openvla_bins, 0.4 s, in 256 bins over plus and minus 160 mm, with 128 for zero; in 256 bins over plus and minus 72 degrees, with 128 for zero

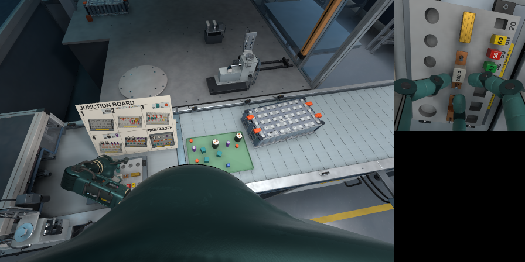R -376 206 762, 0 50 86, -19 85 -49, 28, tips 0 -23 152, 20 11 152, -19 11 152. Base. Camera 843, 0 -50 -87

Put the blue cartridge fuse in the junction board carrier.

128 126 124 128 128 128 51 128 128 129 128 128 128 128 128 128 128 128 128
